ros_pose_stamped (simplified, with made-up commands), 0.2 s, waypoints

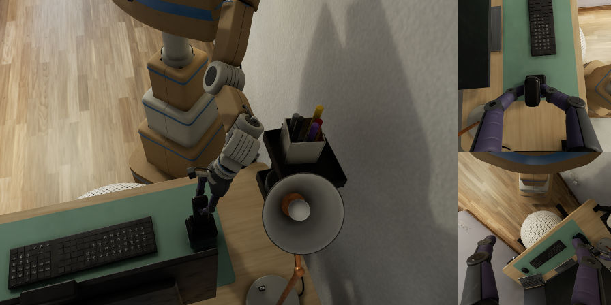R 284 17 579, 0 0 -100, 0 100 0, 126, tips 0 -74 146, 0 74 147. L 535 451 244, 32 -28 -90, -71 -70 -3, 16, tips 0 14 145, 0 -19 146. Camera 882 698 1106, -50 -25 -83, -50 86 4
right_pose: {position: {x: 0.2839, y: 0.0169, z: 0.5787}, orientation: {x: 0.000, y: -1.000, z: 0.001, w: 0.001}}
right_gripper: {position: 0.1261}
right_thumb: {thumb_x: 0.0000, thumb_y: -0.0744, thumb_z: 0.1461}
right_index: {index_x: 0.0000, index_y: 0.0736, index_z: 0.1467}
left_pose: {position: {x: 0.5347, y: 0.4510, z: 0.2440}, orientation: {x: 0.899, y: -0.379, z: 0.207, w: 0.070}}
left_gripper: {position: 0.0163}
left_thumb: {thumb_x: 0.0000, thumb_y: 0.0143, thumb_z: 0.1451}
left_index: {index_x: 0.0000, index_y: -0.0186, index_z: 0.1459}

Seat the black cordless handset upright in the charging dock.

right_pose: {position: {x: 0.2839, y: 0.0172, z: 0.5787}, orientation: {x: 0.000, y: -1.000, z: 0.000, w: 0.000}}
left_pose: {position: {x: 0.5348, y: 0.4508, z: 0.2388}, orientation: {x: 0.899, y: -0.379, z: 0.208, w: 0.070}}
left_gripper: {position: 0.0013}
left_thumb: {thumb_x: 0.0000, thumb_y: -0.0098, thumb_z: 0.1330}
left_index: {index_x: 0.0000, index_y: 0.0179, index_z: 0.1257}
